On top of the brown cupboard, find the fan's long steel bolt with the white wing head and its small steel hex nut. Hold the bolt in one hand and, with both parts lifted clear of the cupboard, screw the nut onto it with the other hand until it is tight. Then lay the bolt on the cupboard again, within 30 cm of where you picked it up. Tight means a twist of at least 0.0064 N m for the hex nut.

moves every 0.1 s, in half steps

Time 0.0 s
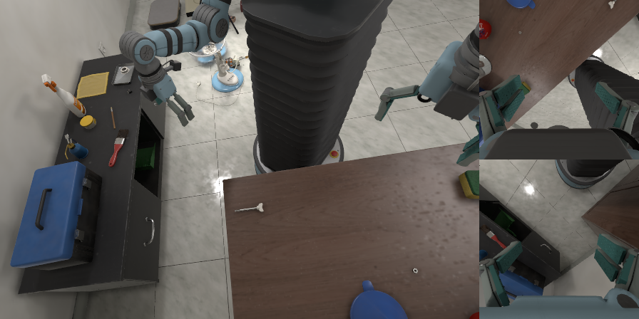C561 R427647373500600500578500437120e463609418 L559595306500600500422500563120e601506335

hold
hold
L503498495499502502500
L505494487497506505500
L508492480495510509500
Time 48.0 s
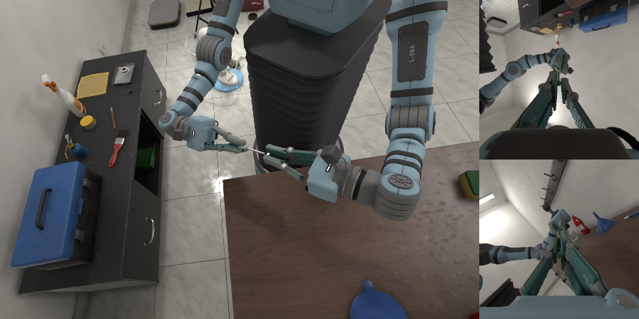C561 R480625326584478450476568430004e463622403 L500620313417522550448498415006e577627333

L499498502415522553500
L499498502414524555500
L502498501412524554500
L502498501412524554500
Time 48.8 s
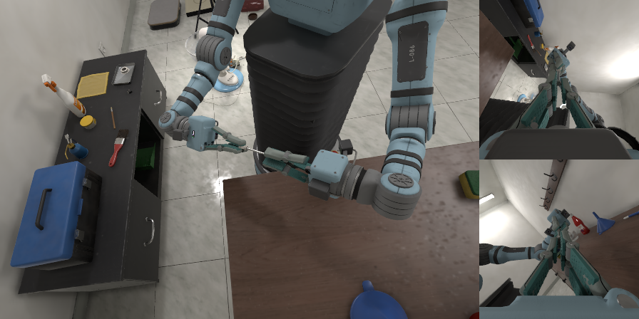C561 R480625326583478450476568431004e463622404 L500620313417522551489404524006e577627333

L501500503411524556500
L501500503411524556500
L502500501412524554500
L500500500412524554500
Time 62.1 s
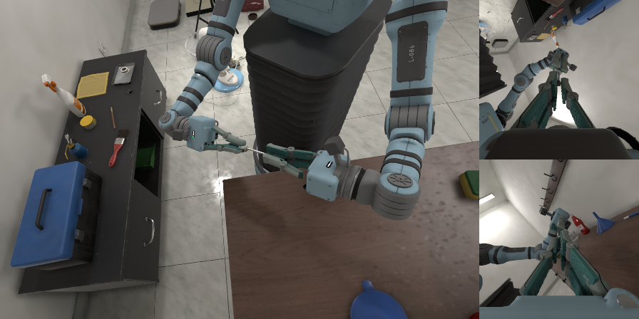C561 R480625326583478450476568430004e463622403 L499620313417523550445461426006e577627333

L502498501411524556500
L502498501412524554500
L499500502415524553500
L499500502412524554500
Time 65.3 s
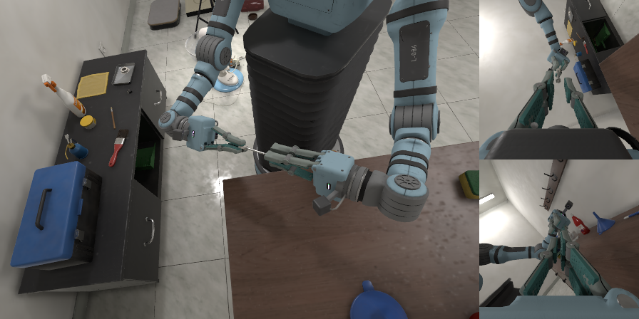C561 R480625326584478450476568430004e463622403 L502620312417523550509595471018e579626332

R498506490505504503500 L532496467503496486500
R497514480512508506500 L511506465505490469500
R492520471518512509500 L494514463508478454500
R487524464521516511500 L484516461508468446500
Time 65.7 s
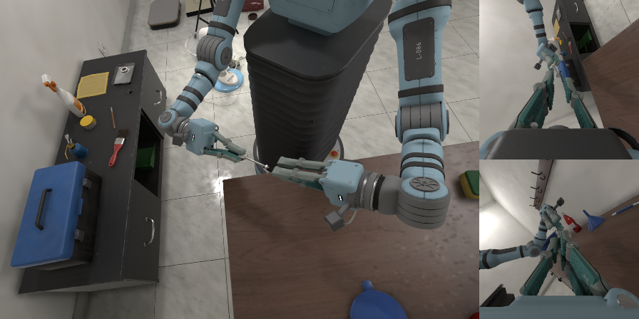C561 R479629321581487443469573439004e463622403 L505621303420542542536591478018e578621328

R482524464523520512500 L476516463507460447500
R481522463521522511500 L466516469507452452500
R477518466518522509500 L459516479505446460500
R475516469516520508500 L453516487504444466500
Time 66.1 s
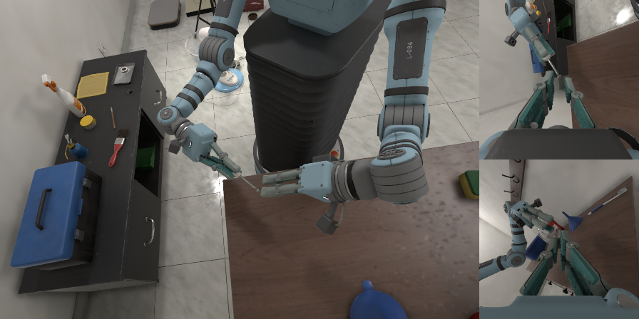C561 R475633313572503431455578456004e465623403 L498625297428567518568573502018e569620328

R473514473513520509500 L448516491503444472500
R473512475512520508500 L446514495503444481500
R473508477510520507500 L446514500502446487500
R476506481508518506500 L450512501502450492500
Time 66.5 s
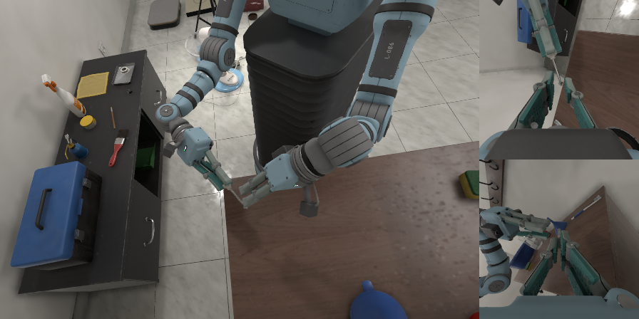C561 R469635307561513422445578470004e466623403 L486629296435576492570563533018e554624335

R480504486506516505500 L457508501503456495500
R485502490504512502500 L466506501502466496500
R488500492502508501500 L474504502500474500500
R492500494502506501500 L483502503500482500500
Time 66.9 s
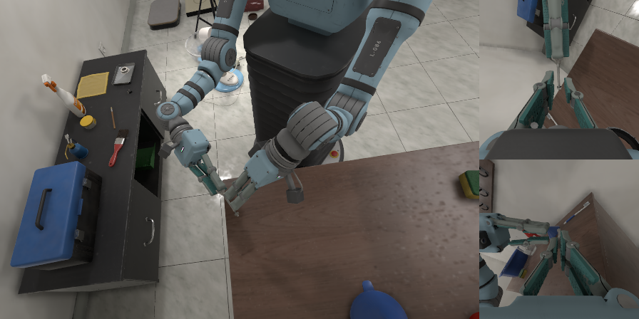C561 R466636305555516418442578476004e466624403 L480630296440577479562561549018e543626342

L490500502500490500500
hold
hold
hold
hold
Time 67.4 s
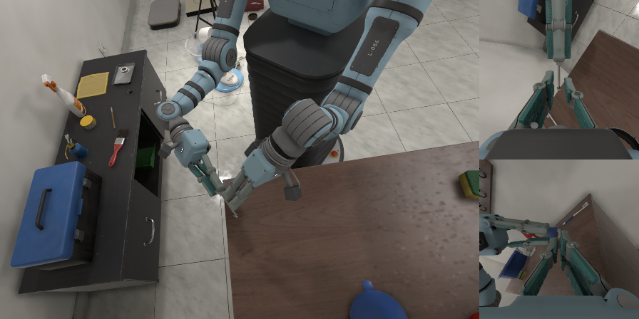C561 R466636305554516418442578477004e467624403 L479630296441577477560561551018e541626344

L490512497
L481524493
L481524493498500499500
L485518494
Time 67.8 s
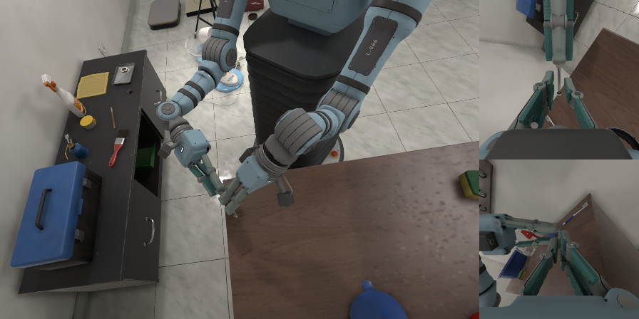C561 R466636305554516418442578477004e467624403 L475635295441578477561561551018e540626345

L490512497500500500500
L496506500
L498502499
hold
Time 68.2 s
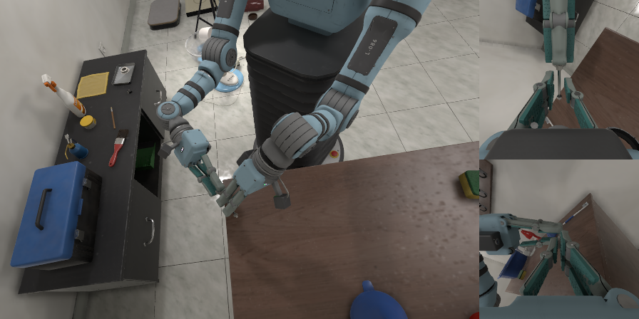C561 R466636305554516418442578477004e467624403 L474636294441578477561561551018e539626345

hold
L502498501500500500482
hold
L500500500
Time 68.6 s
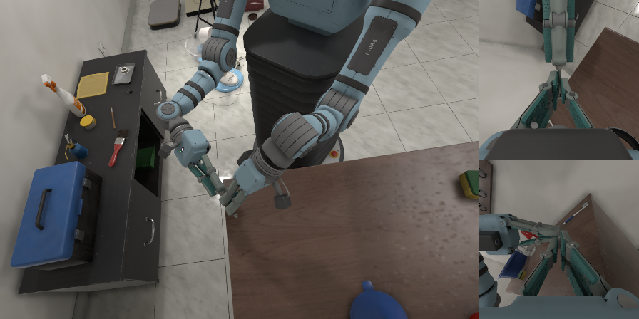C561 R466636305554516418442578477004e467624403 L474636294441578477561561551004e539626345

hold
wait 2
R500498500500500500518
hold
hold
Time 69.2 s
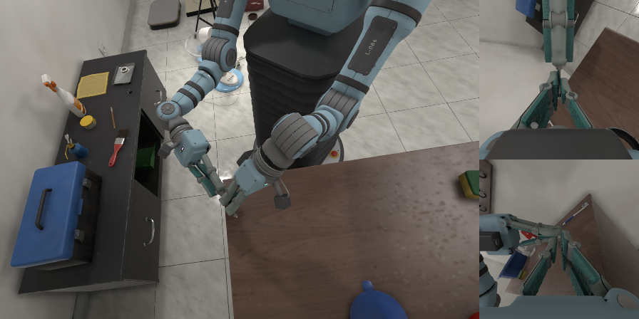C561 R466636305554516417442578477008e467624403 L474636294441578478561561551004e539626345

hold
hold
hold
R494498512
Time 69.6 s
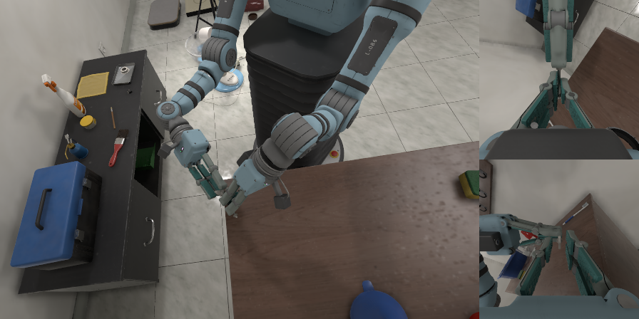C561 R466636305554516417442578477024e467624403 L474636294441578477561561551004e539626345

R481494533
R474492543 L505502496505492498500
R472492542 L513510488513478496500
R474492538 L516518486524462492500
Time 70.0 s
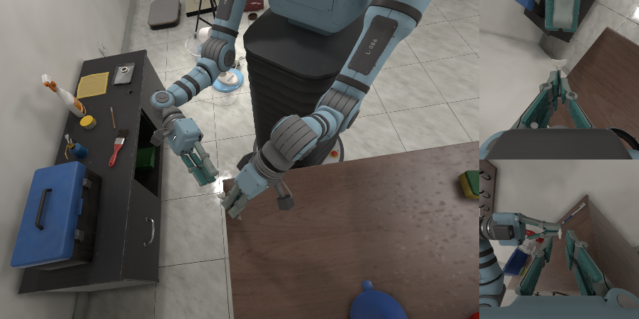C561 R460634313554517417441578478024e465629409 L476637293444580477557557559004e539626344

R477492536 L515524492533448488500
R479494532 L513528502538438483500
R486494527 L508530511540434480500
R491496518 L505534516535436475500
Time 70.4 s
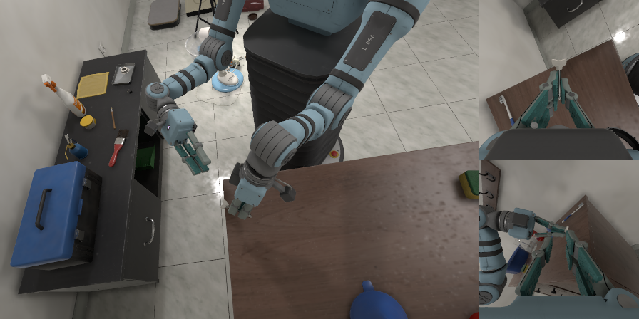C561 R456633320554517417441578477024e462631414 L478644293467592482524527593004e533620344

L506538519531442471500
L510540521529452470500
L511540519524464472500
L512536515519478476500
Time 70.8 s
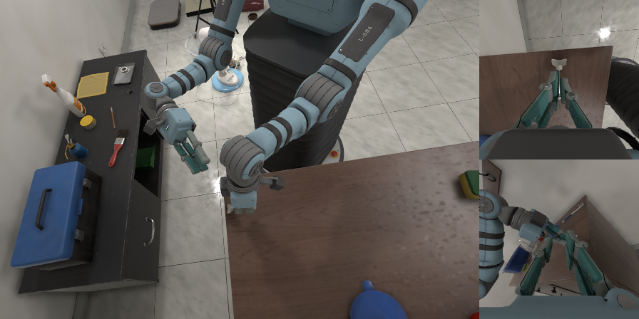C561 R456633320554516417441578477024e462631415 L480654297493600495495505600004e526611343

L513530514514490482500
L511526510508496488500
L506526505
L502522501
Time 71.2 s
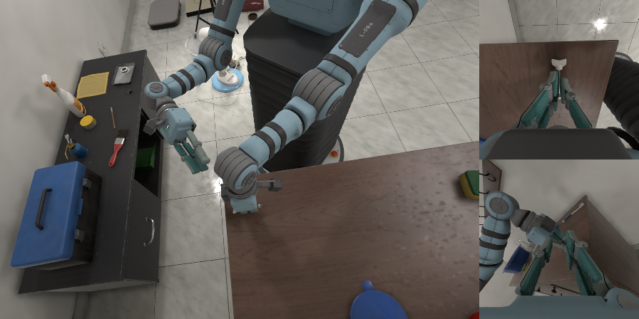C561 R456633320554516417442578477024e462631415 L482660299500600500492500600004e525606341

L500520500
L500514500
L500508500
L500504500
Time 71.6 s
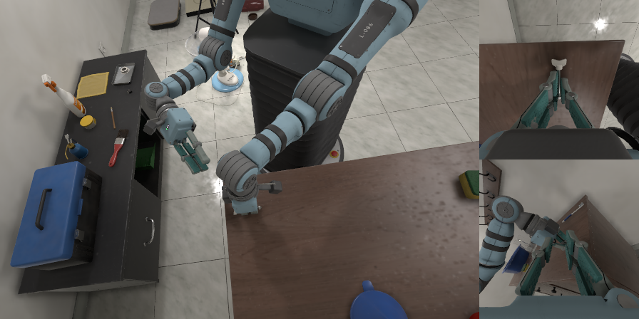C561 R456633320554516417442578477024e462631415 L482663299500600500492500600004e525607341

L500502500
hold
hold
L500500500500500500512
hold
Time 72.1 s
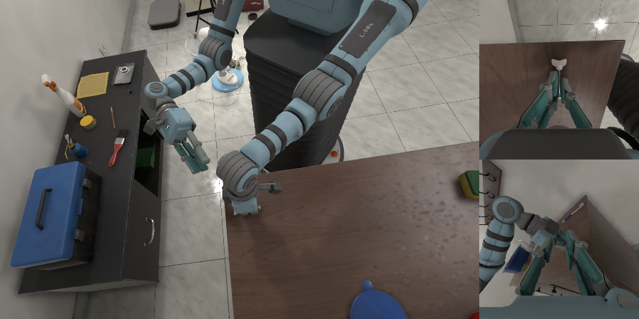C561 R456633320554516417442578477024e462631415 L482663299500600500492500600007e525607341

hold
hold
L498490499499500502500
L496468494497500505500
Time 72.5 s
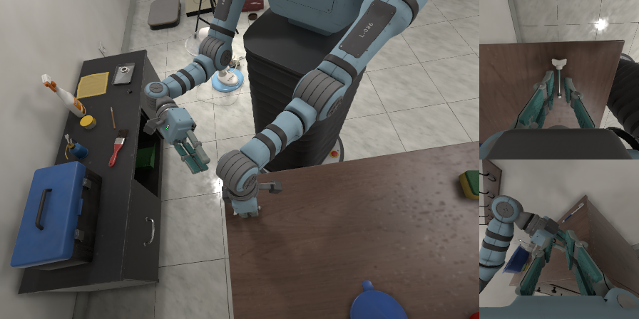C561 R456633320554516417442578477024e462631415 L482662299500600500492500600018e525607341

L493452487493500510532
L492450485486500518500
L493456483482500522500
L498460486478500525500
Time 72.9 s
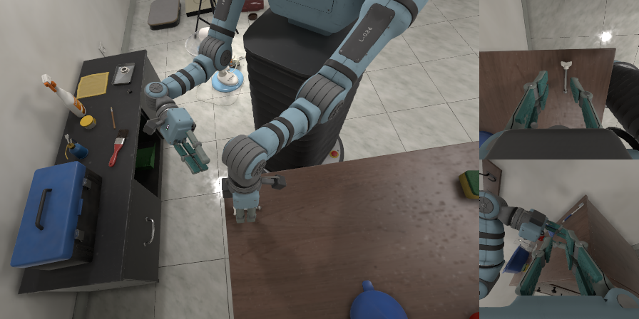C561 R456633320554516418442578477024e462631415 L480651295487599490491509599048e527612343

L505462489477500524500
L511462492477500522500
L514462498480500521500
L516466504483500516500
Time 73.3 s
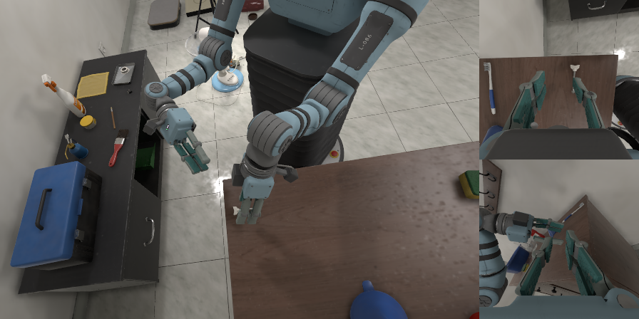C561 R456633320554516418442578477024e462631415 L482642294470592473488524596050e532623348

L516472504486500513500
L512480504491500509500
L507488504495500504500
hold
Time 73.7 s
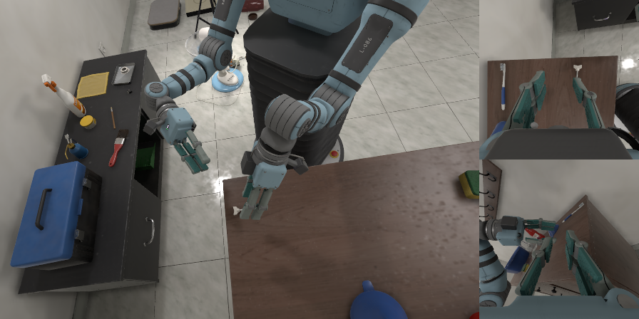C561 R456633320554516418442578477024e462631415 L485637295463587466486531594050e535627350

hold
hold
hold
hold
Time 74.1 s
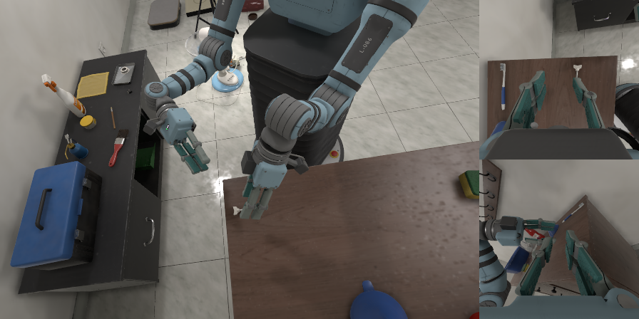C561 R456633320554516417442578477024e462631415 L485638295463587466486531594050e535627350

hold
hold
hold
hold
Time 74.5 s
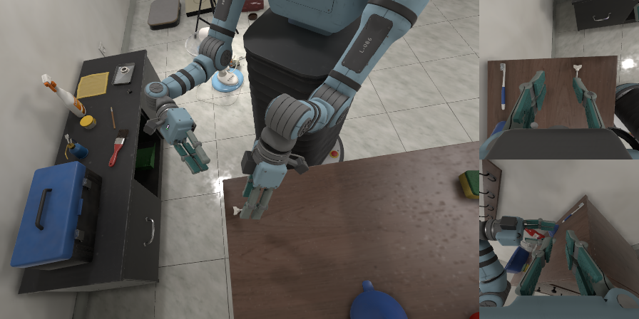C561 R456633320554516417442578477024e462631415 L485637295463587466486531594050e535627350

done
